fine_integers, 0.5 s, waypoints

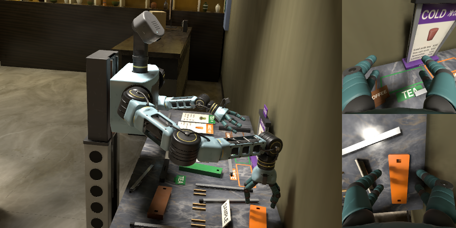R 552 -295 79, 0 0 -100, 99 -13 0, 70, tips 19 -43 131, 19 43 131, -19 43 131, -19 -43 131. L 512 278 141, 87 -27 -40, -29 -96 0, 92, tips 19 54 131, 19 -54 131, -19 -53 132, -19 54 131. Base. Camera 310 -1424 782, -8 94 -34, 99 10 5
55243,-29524,7910,-23569,-20760,-12,7028,1859,-4310,13145,1857,4338,13103,-1857,4338,13114,-1857,-4323,13095,51215,27848,14115,24760,-3673,16111,9213,1859,5414,13108,1857,-5418,13131,-1857,-5333,13164,-1857,5431,13086,0,0,0

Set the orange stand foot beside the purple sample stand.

55307,-29522,2140,-23608,-20734,-82,7081,1859,-4306,13149,1857,4453,13098,-1857,4453,13108,-1857,-4297,13098,51240,27842,14106,24758,-3668,16108,9201,1859,5364,13099,1857,-5407,13134,-1857,-5370,13158,-1857,5457,13082,-19,2,0
